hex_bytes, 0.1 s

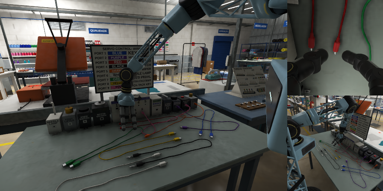R -128 392 760, -15 99 -4, 39 2 -92, 24, tips 0 -25 176, 30 125 157, 0 23 178, -30 122 159. Camera 451, 0 30 95, 100 1 0

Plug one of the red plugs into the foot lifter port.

8038068207ED805802D80800800800800800800800800800800800800
